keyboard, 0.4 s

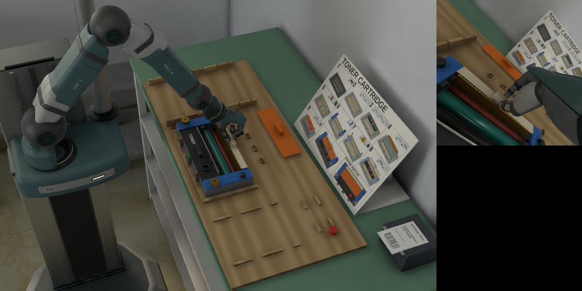R 41 1298 1330, -2 100 -2, 94 2 34, 0, tips 17 36 124, 17 57 125, 6 45 63. Base. Camera 1386, 0 71 71, 100 0 0

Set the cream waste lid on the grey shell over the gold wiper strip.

> f4 s1 x1
